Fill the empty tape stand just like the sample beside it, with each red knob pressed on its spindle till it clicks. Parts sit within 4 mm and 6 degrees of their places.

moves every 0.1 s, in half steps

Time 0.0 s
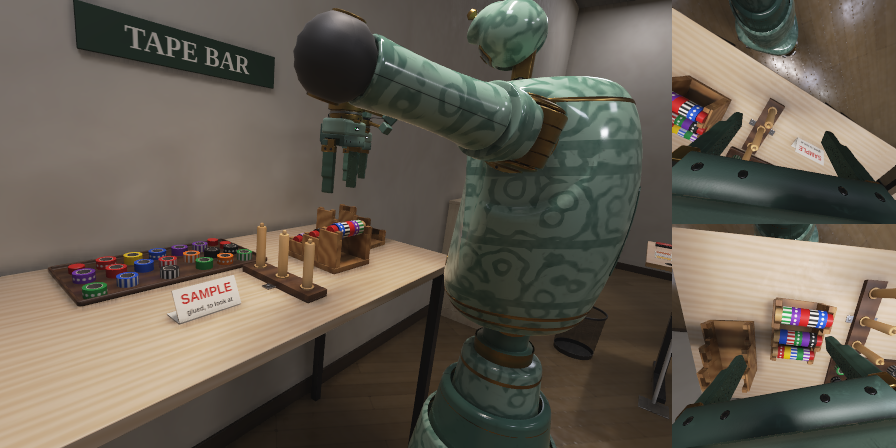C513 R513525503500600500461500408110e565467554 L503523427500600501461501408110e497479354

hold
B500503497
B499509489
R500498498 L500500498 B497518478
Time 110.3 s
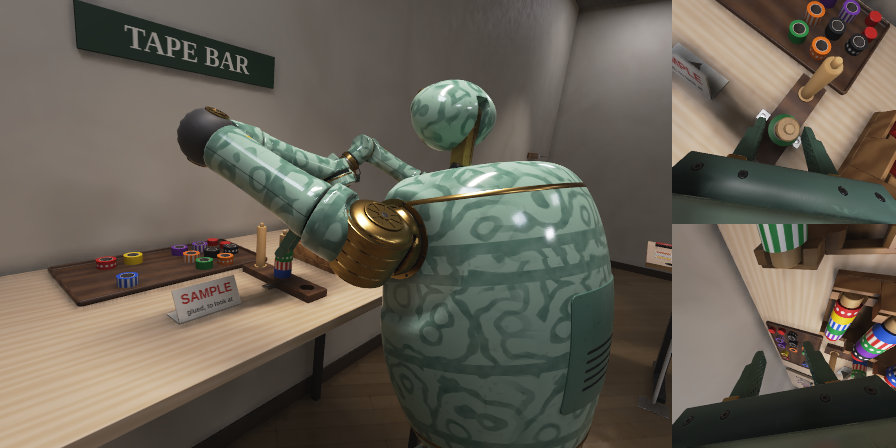C513 R483541535430568479567553448052e584535524 L474565453452587513527500596050e447503399

L510434497
L508410499
L493396505500498500500
L472404514500494500500
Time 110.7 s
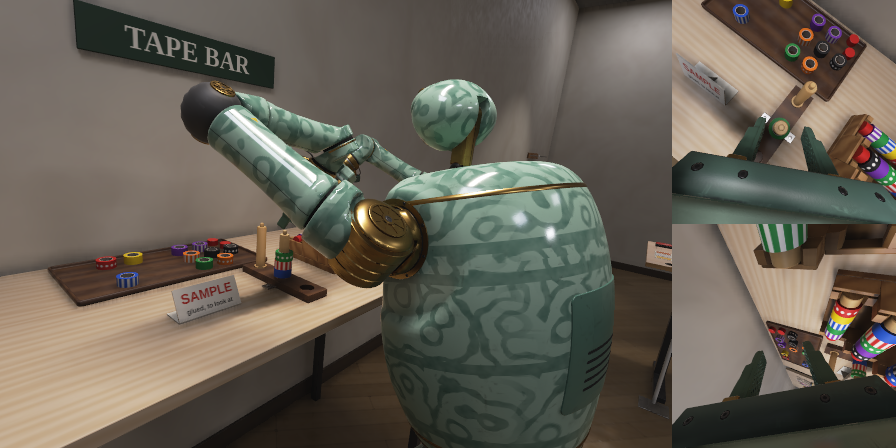C513 R484541535430568479567553448052e584535524 L473546453452587513526500597050e450494394

L437446527500490500500
L411494539500488500500
L397526545500488500500
L397538543500486502500
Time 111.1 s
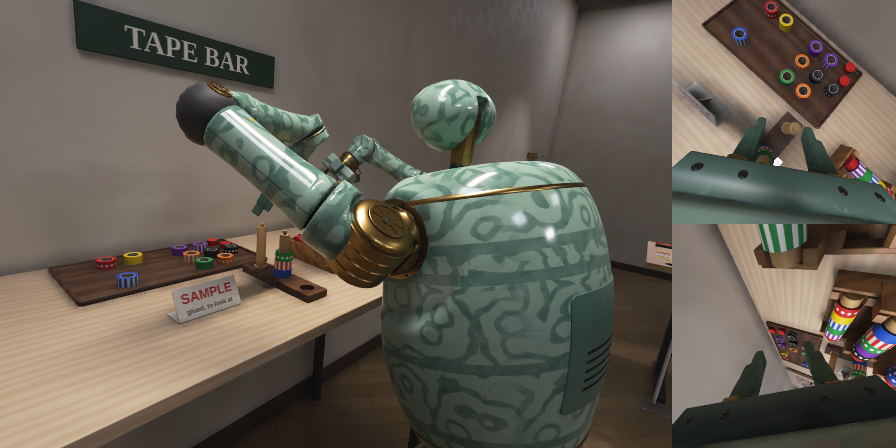C513 R483541535430568479567553448052e584535524 L455545462452587508517500599050e449494392

L397542541500486502500
L397544543500488502500
L397544543500488502500
L399544543500488502500
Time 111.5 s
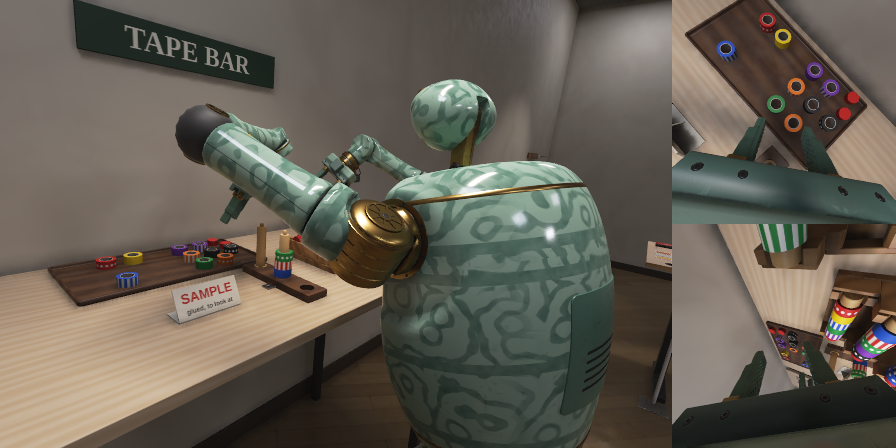C513 R483541535430568480567553448052e584535524 L433554471452588503507501600050e447502397

L399542543501488504500
L397544543501488504500
L397544543501488504500
L401542542501488504500
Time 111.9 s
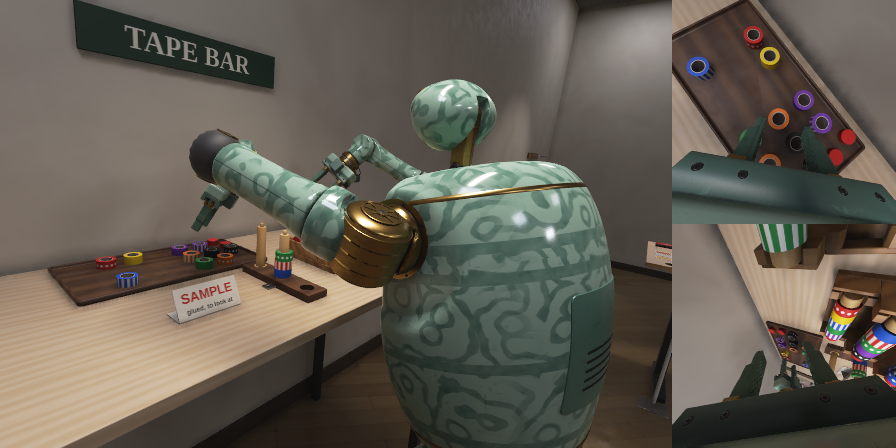C513 R483541535430568480567553448052e584535524 L412563481451587498498501600050e448511408

L413536539503490504500
L426532533501492504500
L449522522501494504500
L469514512
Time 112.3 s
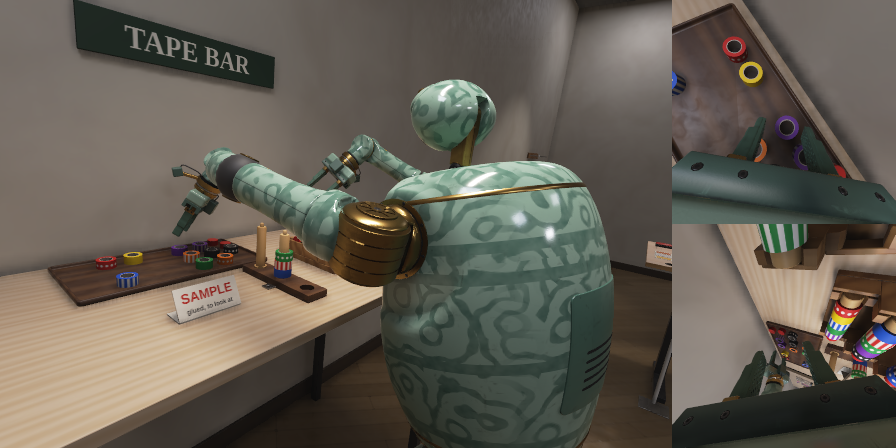C513 R483541535430568479567553448052e584535524 L398568487451587496492500600050e454521422

L487506506
L496502503
hold
hold
hold
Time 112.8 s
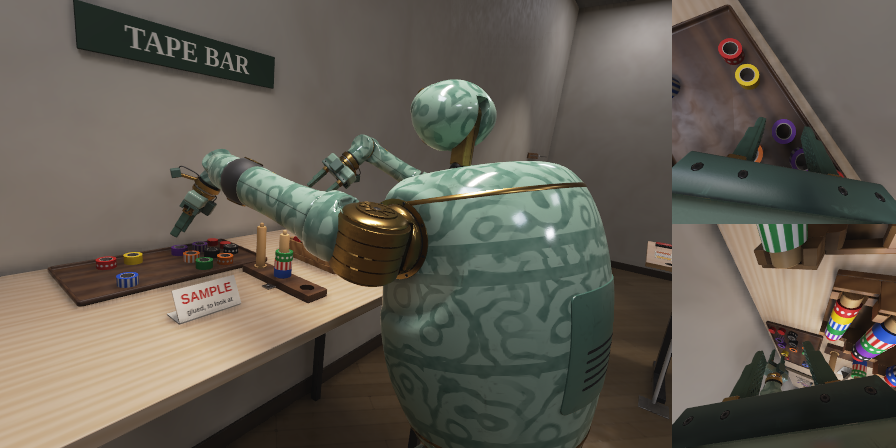C513 R484541535430568479567553448052e584535524 L397569488450587496492500600050e456523425

L500514502
L501530504
L501548506
L501556506
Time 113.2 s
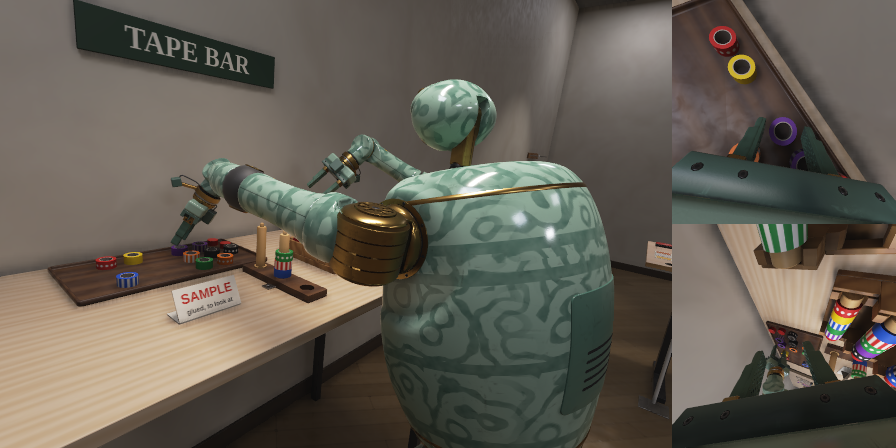C513 R484541535430568479567553448052e584535524 L397577489450587496492500600050e456527426

L503548504
L502530502
L502514500500500500500
L502506498500500500487
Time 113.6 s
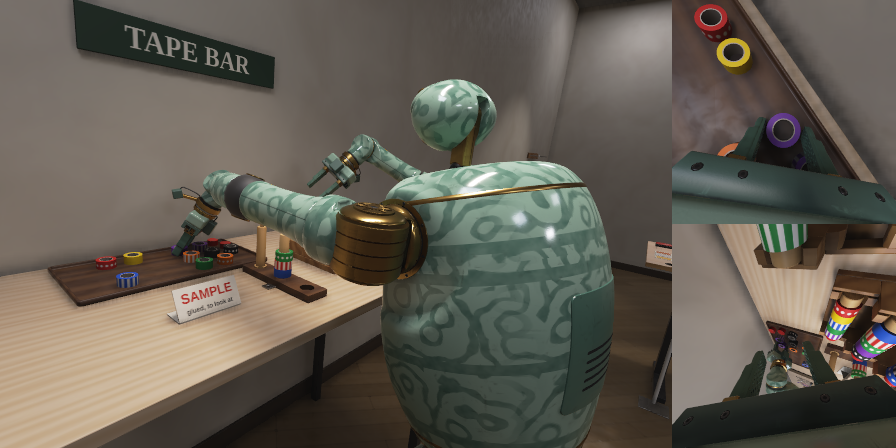C513 R484541535430568479567553448052e584535524 L397583489450586496492500600050e457531427

L500498500
hold
hold
L502496498
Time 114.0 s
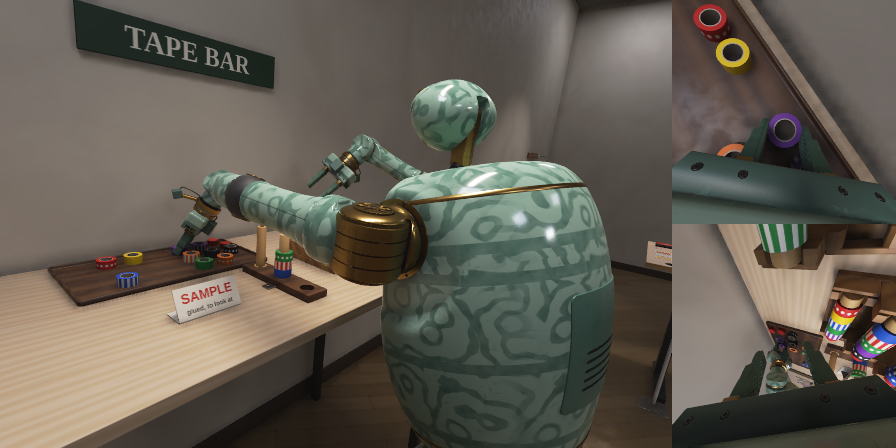C513 R484541535430568479567553448052e584535524 L397583490450587496492500600040e457531427

L502496498500500500496
hold
hold
hold
L500484498
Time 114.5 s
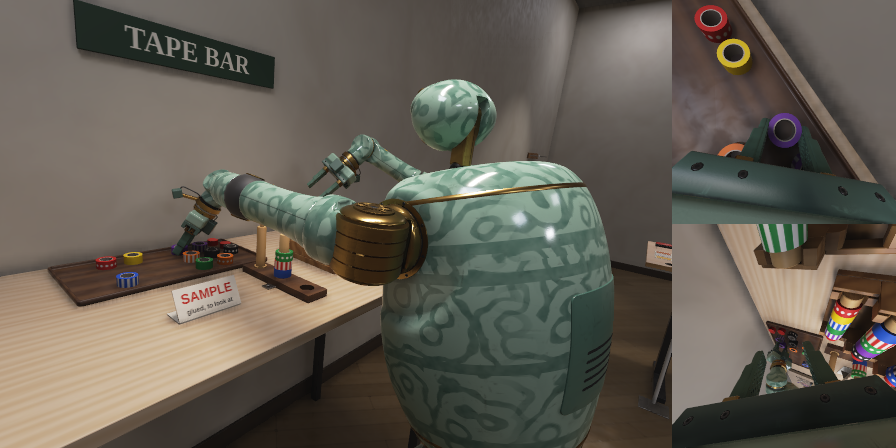C513 R483541535430568479567553448052e584535524 L397582490450587496492500600040e457531427

L502464498
L507434495
L519414491
L542420480
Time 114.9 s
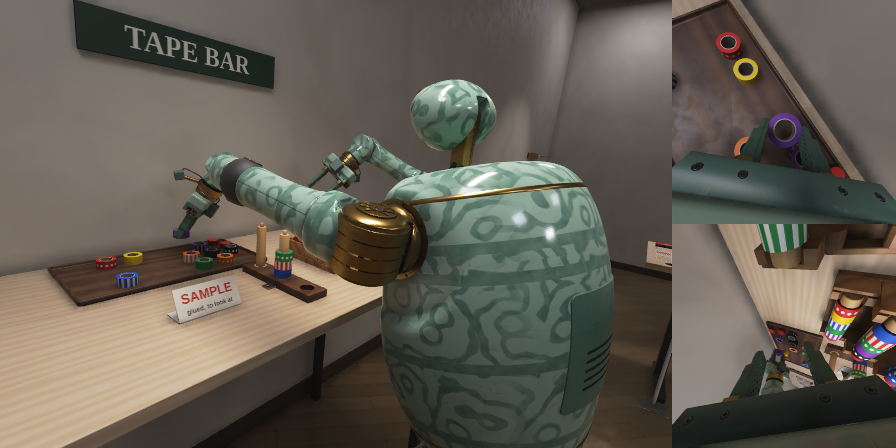C513 R483541535430568479567553448052e584535524 L399570489450586496492500600040e456523424

L566440470
L583456460500498498500
L596462454
L602462451
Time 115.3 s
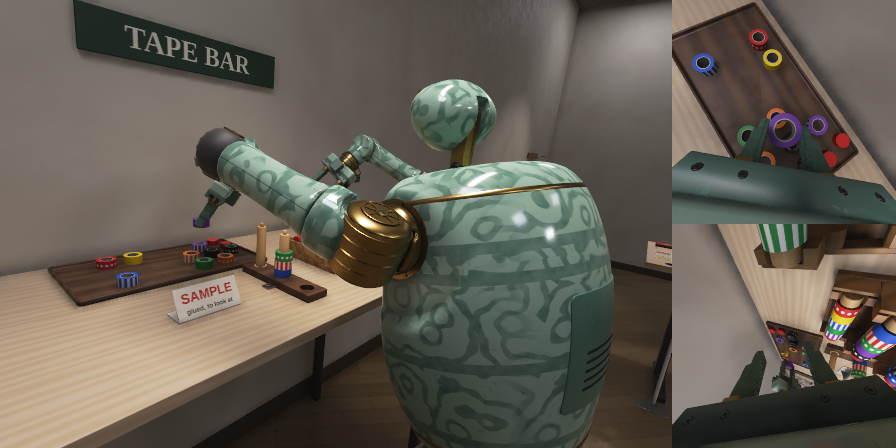C513 R483541535430568479567553448052e584535524 L418559480449586496492500600040e449510411

L604462451500500498500
L604462451
L604462451
L604462453
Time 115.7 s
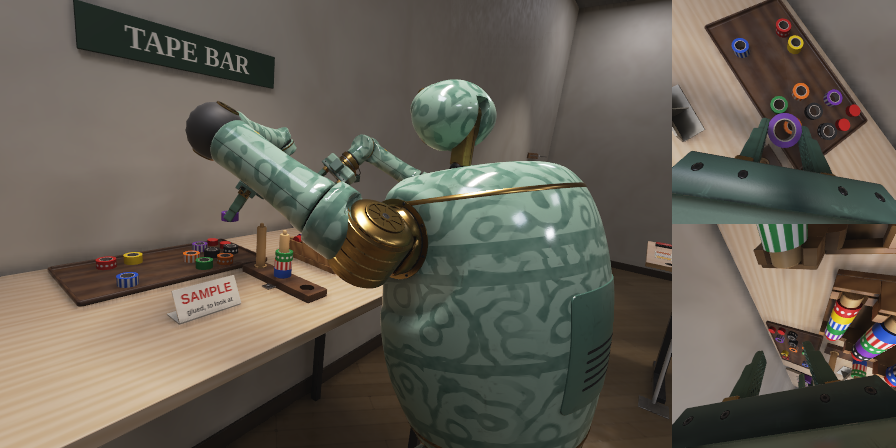C513 R484541535430568479567553448052e584535524 L439551469449586497492500600040e449500401

L604462453500498498500
L604468451
L606476450
L599492456
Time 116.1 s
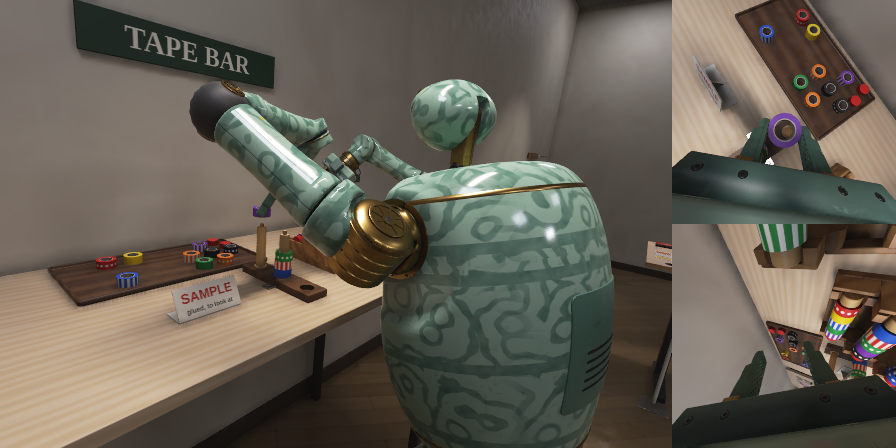C513 R484541535430568479567553448052e584535524 L461545458449586496492499600040e452493398

L587508461
L564516471
L542516480
L523510489500500498500
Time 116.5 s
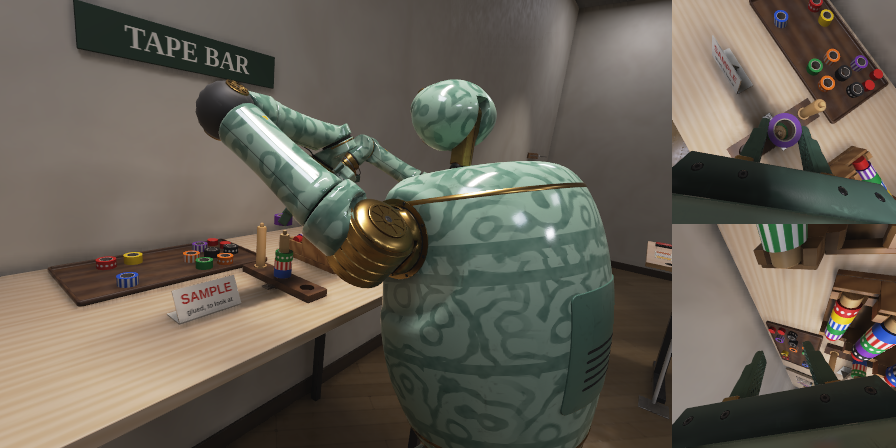C513 R484541535430568479567553448052e584535524 L473548453449586496492500600040e454492400

hold
L504500499
hold
hold
hold
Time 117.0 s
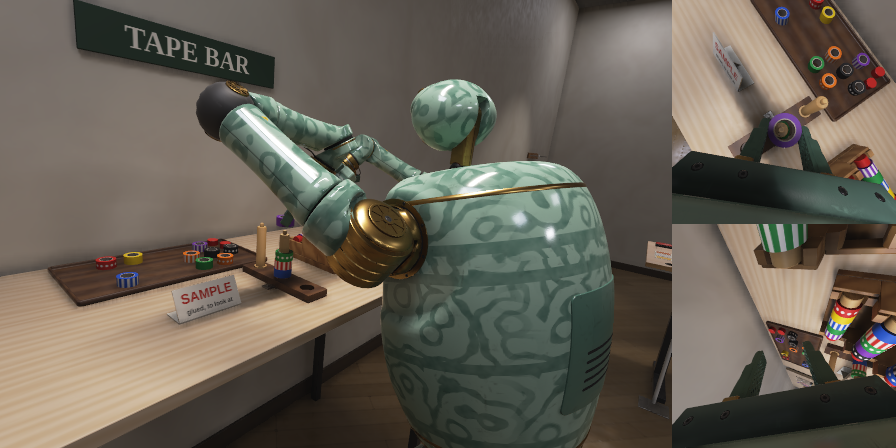C513 R484541535430568479567553448052e584535524 L473548453450586496492500600040e454493400

L502512498
L504524497
L502530500
L502534500
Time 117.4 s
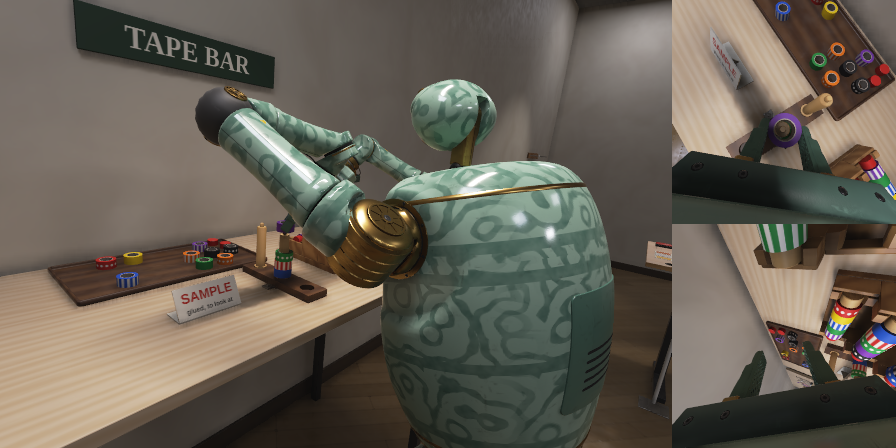C513 R484541535430568479567553448052e584535524 L473553453450586496492500600040e453495402

L502542498
L502548498
L502540498
L502528500
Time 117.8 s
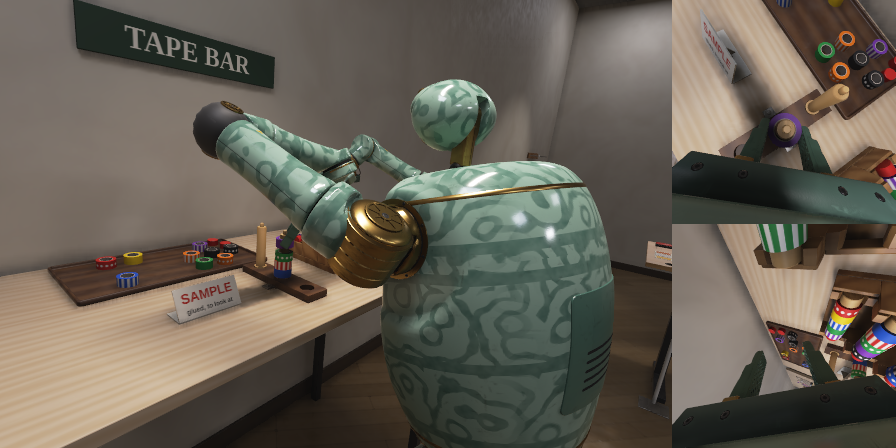C513 R483541535430568479567553448052e584535524 L473562453450586496492500600040e451500404

L502514500
L500504498500500498510
L500500498
L500500500500500500500
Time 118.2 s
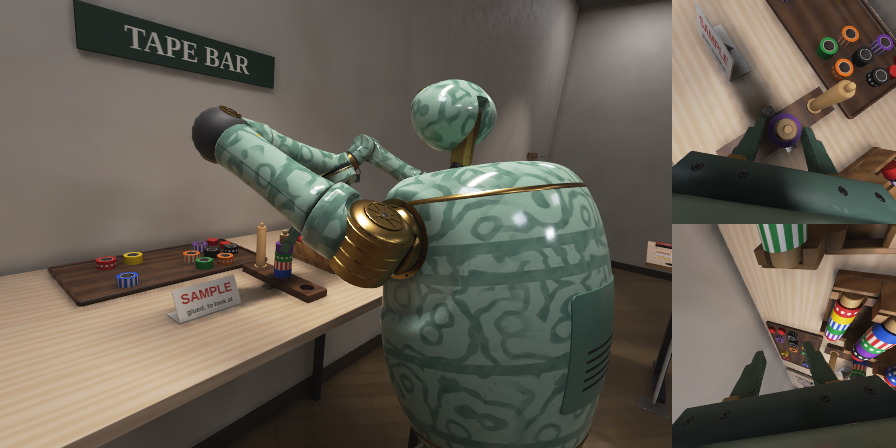C513 R484541535430568479567553448052e584535524 L473564453451587496492500600050e450502405

L502498500
hold
hold
hold
